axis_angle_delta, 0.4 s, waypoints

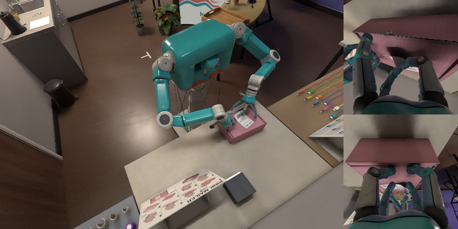R 427 -60 96, 7 46 -88, -62 71 33, 37, tips 0 -23 122, 25 0 122, 0 27 123, -26 0 123. L 424 65 108, 31 -52 -80, -40 69 -61, 0, tips 0 6 110, 76 0 122, 0 -3 111, -75 0 122. Base. Camera 765 -564 1035, -53 21 -82, 51 85 -11

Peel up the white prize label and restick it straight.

right position: -0.1 0.2 -0.7; rotation: 0.48 0.81 0.33 0.6; gripper: 4.5; thumb: 0.0 -0.9 0.4; index: 0.4 0.0 0.3; middle: 0.0 0.0 0.0; ring: 0.0 0.0 0.0
left position: 0.2 -0.3 0.8; rotation: -0.88 0.26 -0.40 0.2; thumb: 0.0 -1.1 -0.8; index: 0.0 0.0 0.0; middle: 0.0 2.1 -2.6; ring: 0.0 0.0 0.0
base: 0.0 0.0 0.0
